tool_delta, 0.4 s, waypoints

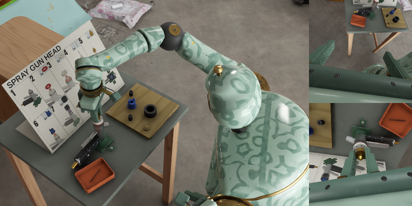R -186 967 793, 0 100 0, -22 0 -98, 21. L 40 809 382, -47 65 60, 79 1 62, 110. Base. Camera 1125, 0 75 66, 100 -1 0

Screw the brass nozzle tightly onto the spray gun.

R501500502500499504490 L500500500 B500500500
